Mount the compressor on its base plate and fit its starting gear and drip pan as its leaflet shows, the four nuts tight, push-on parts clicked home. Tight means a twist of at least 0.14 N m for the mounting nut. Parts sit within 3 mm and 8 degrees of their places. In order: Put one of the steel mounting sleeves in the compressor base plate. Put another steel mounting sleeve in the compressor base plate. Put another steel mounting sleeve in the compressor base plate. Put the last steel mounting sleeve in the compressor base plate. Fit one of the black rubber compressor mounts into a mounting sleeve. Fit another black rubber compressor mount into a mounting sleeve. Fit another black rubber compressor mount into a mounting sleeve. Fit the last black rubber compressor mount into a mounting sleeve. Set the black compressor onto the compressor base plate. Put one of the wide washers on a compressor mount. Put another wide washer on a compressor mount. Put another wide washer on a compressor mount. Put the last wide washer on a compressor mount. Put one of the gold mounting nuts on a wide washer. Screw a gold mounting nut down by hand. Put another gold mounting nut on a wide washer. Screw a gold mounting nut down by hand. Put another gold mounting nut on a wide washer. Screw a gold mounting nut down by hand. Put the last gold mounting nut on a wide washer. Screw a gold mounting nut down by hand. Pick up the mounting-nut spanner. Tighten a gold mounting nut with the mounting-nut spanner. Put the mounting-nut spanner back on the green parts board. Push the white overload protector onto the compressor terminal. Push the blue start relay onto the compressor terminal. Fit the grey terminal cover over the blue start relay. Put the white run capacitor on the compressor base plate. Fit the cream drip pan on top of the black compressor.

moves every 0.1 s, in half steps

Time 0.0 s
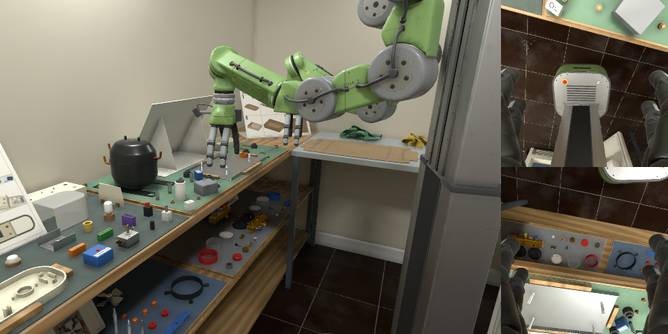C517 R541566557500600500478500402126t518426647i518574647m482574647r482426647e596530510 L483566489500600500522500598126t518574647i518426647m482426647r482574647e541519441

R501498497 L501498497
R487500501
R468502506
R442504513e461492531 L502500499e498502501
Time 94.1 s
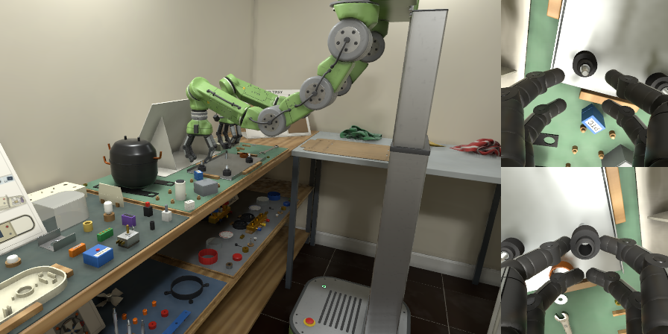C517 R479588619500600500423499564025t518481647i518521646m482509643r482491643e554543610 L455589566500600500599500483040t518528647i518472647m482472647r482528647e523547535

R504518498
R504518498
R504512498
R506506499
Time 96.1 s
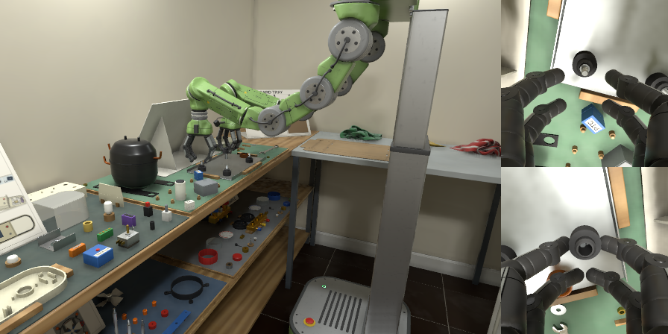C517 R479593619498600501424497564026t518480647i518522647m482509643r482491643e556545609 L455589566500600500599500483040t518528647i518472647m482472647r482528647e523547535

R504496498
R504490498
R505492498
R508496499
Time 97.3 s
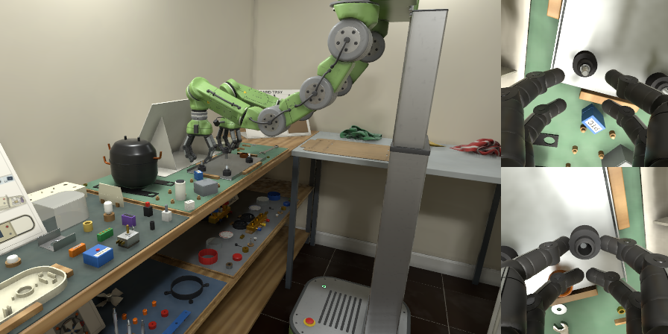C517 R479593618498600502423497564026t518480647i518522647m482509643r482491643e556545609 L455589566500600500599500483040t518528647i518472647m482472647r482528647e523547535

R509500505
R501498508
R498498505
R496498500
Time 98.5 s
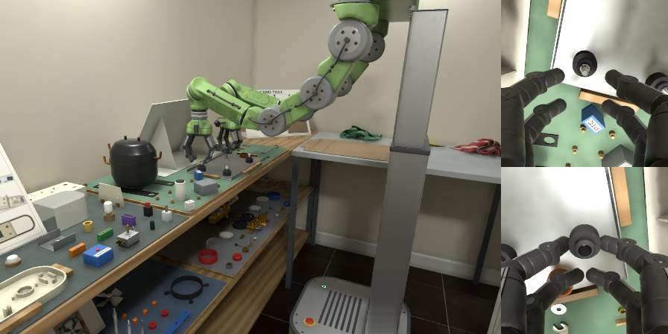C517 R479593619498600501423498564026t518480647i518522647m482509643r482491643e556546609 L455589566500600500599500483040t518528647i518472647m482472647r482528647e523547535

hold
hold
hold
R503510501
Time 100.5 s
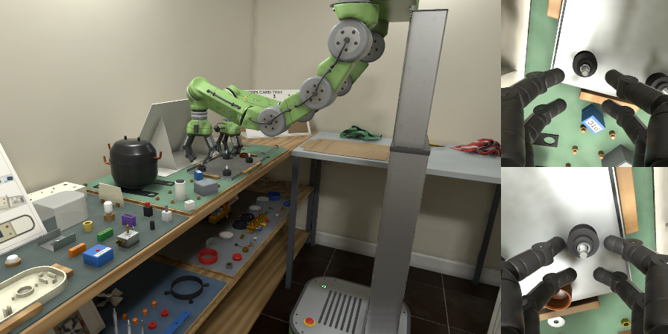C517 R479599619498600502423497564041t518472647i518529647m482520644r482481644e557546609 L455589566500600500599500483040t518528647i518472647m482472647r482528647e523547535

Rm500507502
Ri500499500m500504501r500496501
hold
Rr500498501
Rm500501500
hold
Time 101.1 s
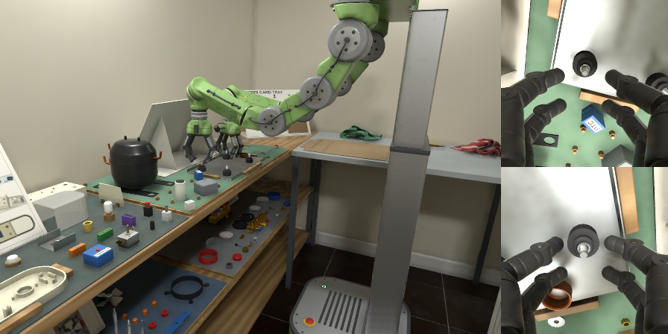C517 R479599619498600502423497564041t518472647i518528646m482527646r482472647e557546609 L455589566500600500599500483040t518528647i518472647m482472647r482528647e523547535

R502488499 L513494501500514500500
R502468499 L531488506500536500500
R507454501500492500500 L551484512500560500500
R516452502500480500500 L567480513500578500500
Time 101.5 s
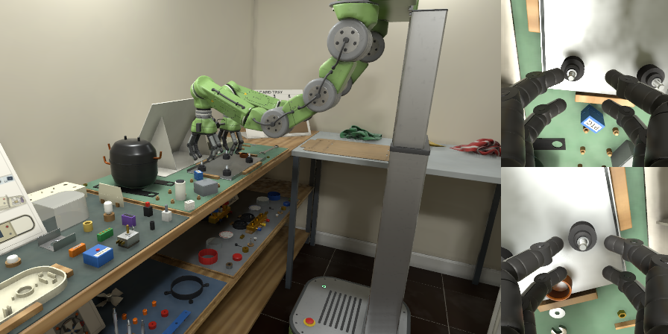C517 R479594619498600502422497563041t518472647i518528646m482528646r482472647e557546609 L460588567500600500592500460040t518528647i518472647m482472647r482528647e527548535

R527458507501458497500e499500503 L575478517500588500500e552488494
R542470512501432497500 L576476518500592500500
R550478515501414497500 L575476517499592498500
R555484515500406496500 L575478517499592498500
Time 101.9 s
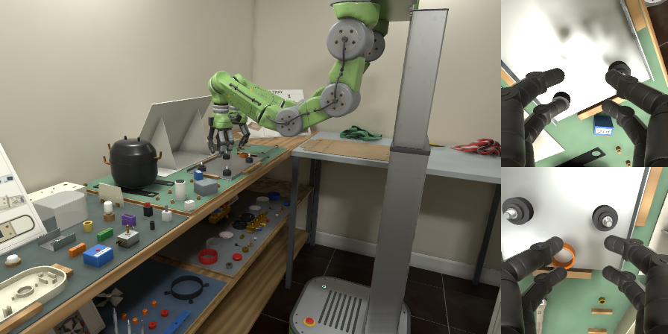C517 R487587621498600501403497523041t518472647i518528646m482528646r482472647e561549610 L476583571499600501548501412040t518528647i518472647m482472647r482528647e539546533

R555482515500406496500 L566480514499582498500
R555484515501406497500 L551484512499564498500
R555486515501406497500 L534490507499540498500
R555486515500404496500
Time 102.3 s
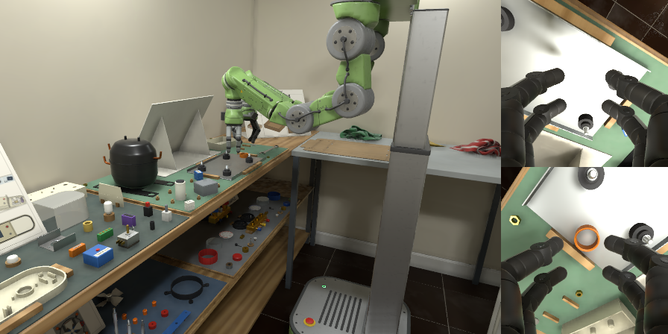C517 R498583624498600501410498456041t518472647i518528646m482528646r482472647e570550611 L486580573500600500502500400040t518528647i518472647m482472647r482528647e546543531

R555486515500404496500
R555486515500406496500 L500498500500500500500
R549488511501418497500
R537490510501436497500
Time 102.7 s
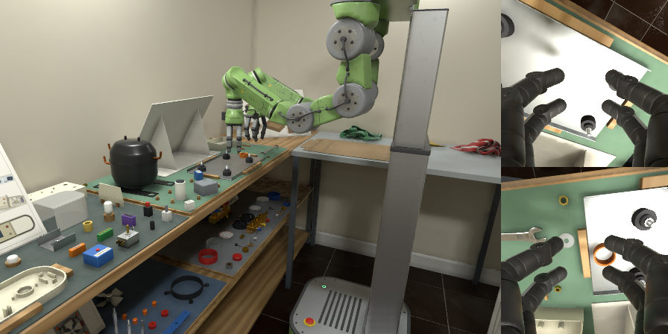C517 R509580627499600500457500410041t518472647i518528646m482528646r482472647e579546611 L487580573500600500500500400040t518528647i518472647m482472647r482528647e546543531

R525492506501458497500
hold
hold
R500500500500500500500
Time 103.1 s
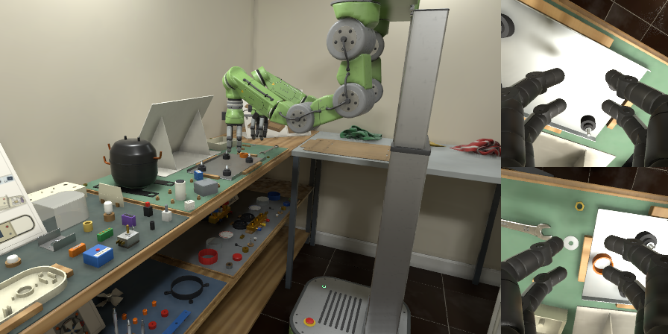C517 R512580628500600500474500403041t518472647i518528646m482528646r482472647e582544610 L487579573500600500500500400040t518528647i518472647m482472647r482528647e546543531

hold
hold
Lt500504501i500496501m500496501r500504501
Lt500523502i500477502m500477502r500523502
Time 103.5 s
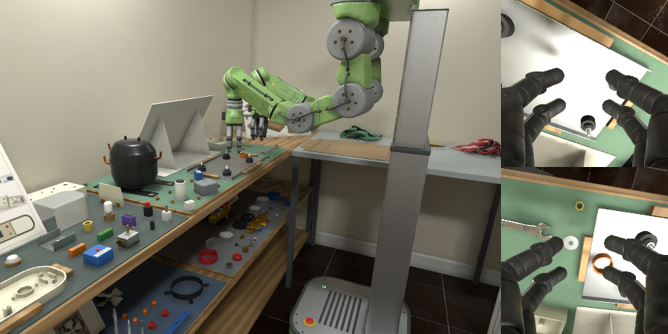C517 R512580628500600500474500403041t518472647i518528646m482528646r482472647e582544610 L487579573500600500500500400045t518530647i518470647m482470647r482530647e546543531

Lt500549496i500450496m500450496r500550496
Lt500562483i500438485m500438485r500562485
Lt500549479i500447479m500447479r500553479
hold
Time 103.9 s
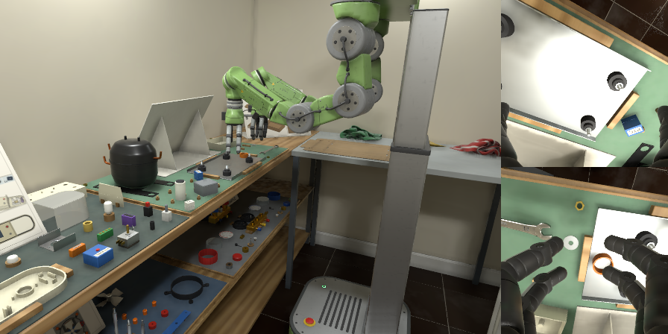C517 R512580628500600500474500403041t518472647i518528646m482528646r482472647e582544610 L487580573500600500500500400126t518592635i518405634m482406635r482594635e546543531

hold
hold
hold
Ri500501500m500501500r500499500 Lt500502497
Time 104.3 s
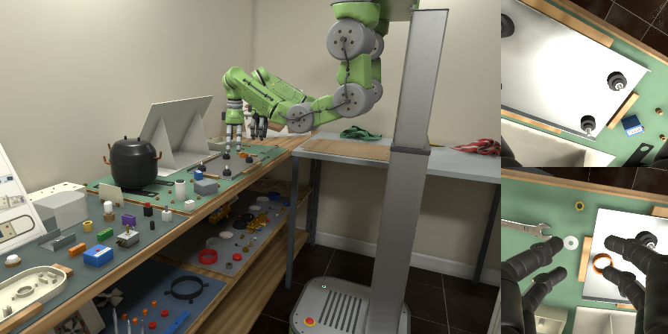C517 R512580628500600500474500403041t518472647i518528646m482528646r482472647e582544610 L487580573500600500500500400126t518600628i518398629m482399629r482601629e546543531

Rt500487502i500513502m500514502r500487502 Lt500501499
Rt500459499i500539500m500540500r500461499
Rt500441489i500557491m500561489r500443490
Rt500445481i500560480m500559481r500442482
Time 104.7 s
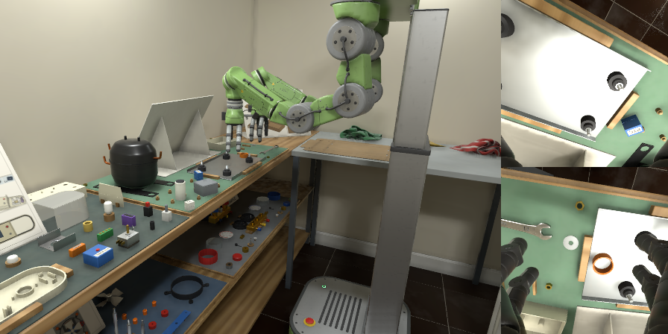C517 R512580628500600500474500403126t518423643i518572645m482574645r482428645e582544610 L487580573500600500500500400126t518601627i518398629m482399629r482601629e546543531

Rt500466482i500541481m500540481r500459481
Rt500484489i500521487
hold
Rt500495494
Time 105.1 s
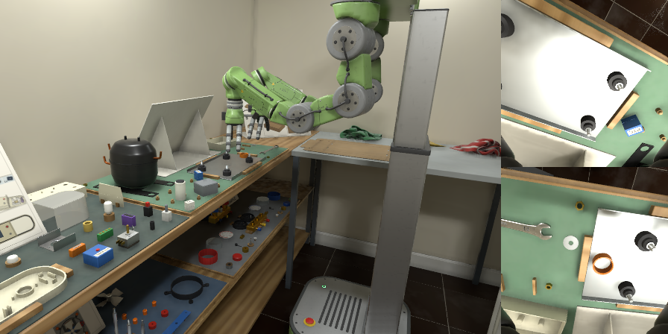C517 R512580628500600500474500403126t518399629i518602629m482602629r482398629e582544610 L487580573500600500500500400126t518601627i518398629m482399629r482601629e546543531

hold
B502503505
B507510516
B513519531
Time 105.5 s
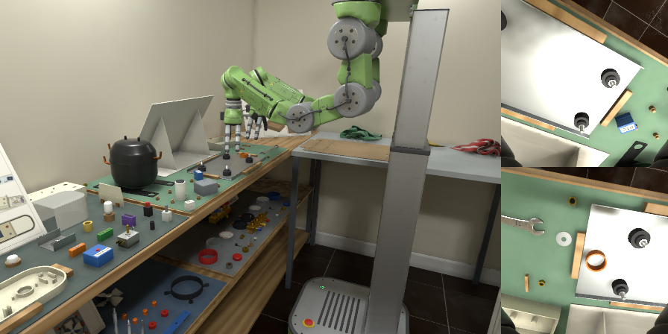C517 R508579624499600500477500403126t518400627i518602629m482602629r482398629e579544609 L484579569499600500504500400126t518601627i518398629m482399629r482601629e545543529

B519527546
B524535558
B527541566
B529545572
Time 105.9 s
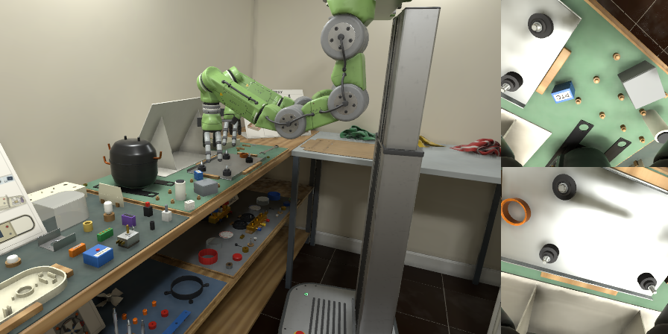C517 R480580594500600500494500400126t518400627i518602629m482602629r482398629e556544594 L466580535500600500521500402126t518601627i518398629m482399629r482601629e535543510

B530546575
B529545574
B527542569
B525538562
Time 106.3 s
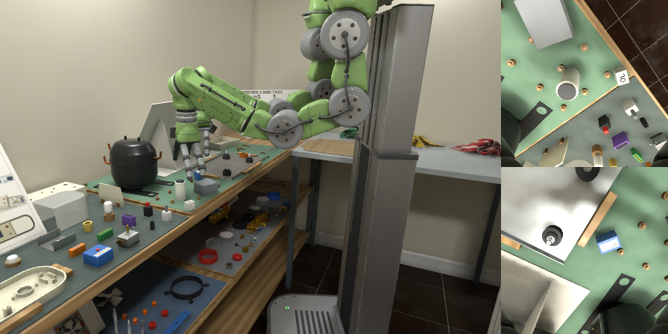C517 R455580552500600501516501401126t518400627i518602629m482602629r482398629e529544568 L455580492500600500541500409126t518601627i518398629m482399629r482601629e527543481

B521532552
B516523539
B510514525
hold
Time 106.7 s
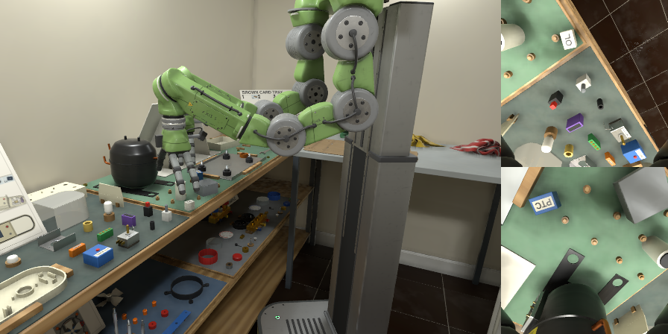C517 R447580530500600501526501403126t518400627i518602629m482602629r482398629e517544551 L452580470500600501550501414126t518601627i518398629m482399629r482601629e525543465

hold
hold
hold
hold
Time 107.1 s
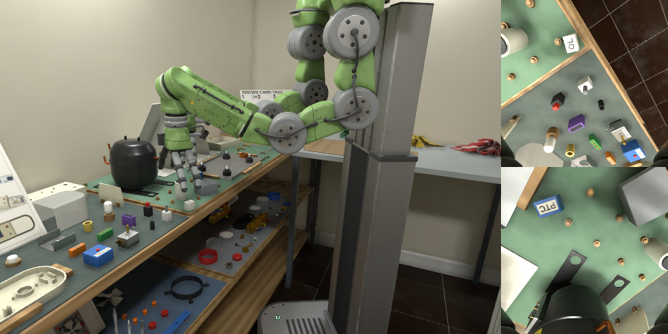C517 R447580532500600500525500403126t518400627i518602629m482602629r482398629e517544551 L453579472500600500550500413126t518601627i518398629m482399629r482601629e525543465

hold
hold
hold
hold
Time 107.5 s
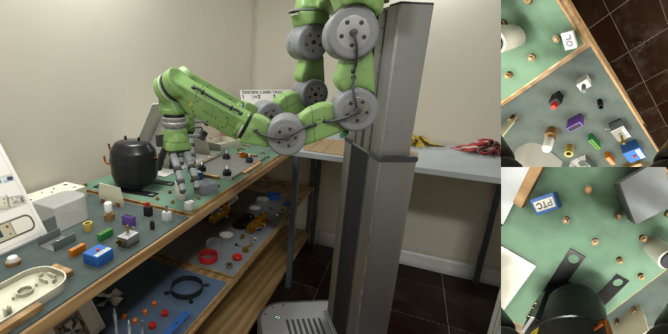C517 R447580531500600500526500403126t518400627i518602629m482602629r482398629e517544551 L452580471500600500550500413126t518601627i518398629m482399629r482601629e525543464

hold
R500494500500496500500t500501501i500499500m500499500 Lt500499500i500501500m500501500r500499500
R485476496500476500500t500507506i500493504m500493504r500507504 Lt500493505i500507504m500507504r500493504
R465452491500452500500t500512510i500488508m500487508r500513508 L498498501501504502500t500488510i500513508m500512508r500488508
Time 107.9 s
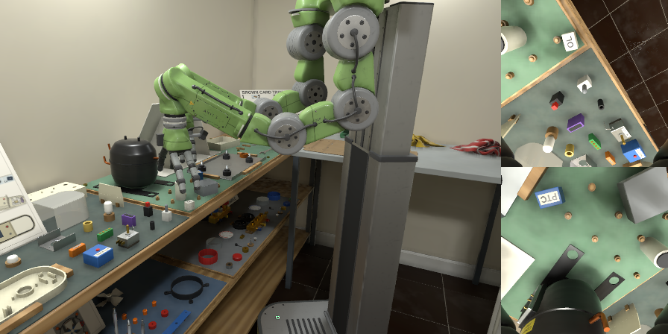C517 R445576531500600500537500407126t518403631i518597632m482598631r482402631e515542550 L452579471500600500550500413126t518598630i518403632m482404632r482596632e525543464

R447428489500428500500t500512510i500488508m500487508r500513508 L486486513504522505500t500488510i500513509m500512508r500488508
R435416488500412500500t500501500i500497501m500498501r500502501 L470472527509542509500t500495504i500505503m500505503r500495503
R429414488498402501500t500505503i500491505m500492504r500508504 L453460541511564515500t500495504i500504503m500503502r500497502
R422420491496400500500t500503502i500497502m500496503r500504503 L441452549512578521500t500498501i500504502m500504502r500496502
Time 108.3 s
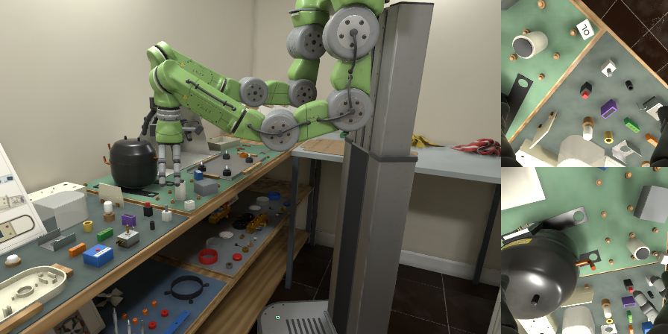C517 R430560528501600500586499449126t518411637i518587638m482588637r482412637e502525547 L444573478493599508515509402126t518588638i518412638m482412638r482588638e521541465

R410436495493398499500t500503502i500494503m500495503r500505503 L434446554512586527500t500495502i500509505m500510505r500490505
R401456499490398498500t500504502i500491504m500492504r500508504 L432446555511586530500t500499500i500502501m500502501r500498501
R398480498487398499500t500498499i500501500m500501500r500499500e407416498 L434446554507586534500t500497502i500505502m500504502r500496502
R402498496486400504500t500501501i500498502m500497502r500503502e411428498 L436446553506582537500t500502500i500497499m500496499r500504499
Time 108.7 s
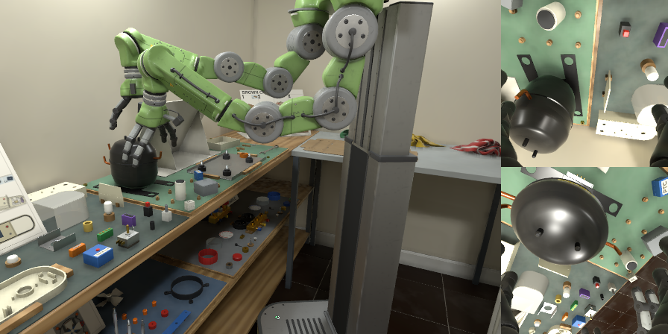C517 R409553527507600495597494522126t518414638i518583641m482584640r482416640e483505546 L429562490481596522452511413126t518585639i518417641m482417640r482583640e511536467

R422510491490414507500t500499500i500505498m500503499r500497499 L448454545504568533500t500501500i500501501m500501501r500499501
R439514490492428506500t500501501i500499501m500498501r500502501 L461464535502554528500i500497499m500497499r500503499
R455512492493442508500i500503499m500502499r500498499 L473472536502530523500
R475512498497456508500i500502499m500502499 L483492549502498514500
